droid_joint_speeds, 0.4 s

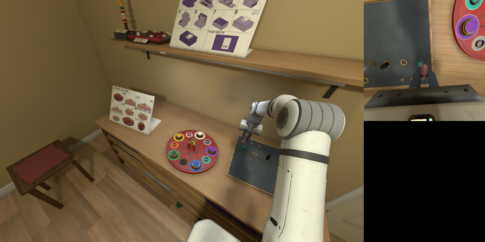R joints -15 43 83 0 54 11, 663 163 133, 1 0 -100, -9 100 -1, 17. Torso joints 483. Base. Camera -6 197 743, 63 42 -65, 55 -83 0

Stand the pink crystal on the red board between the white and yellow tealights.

[-0.36, 0.08, -0.17, 0.01, 0.10, 0.37, 1.00, 0.000, 0.000, 0.000, 0.000]
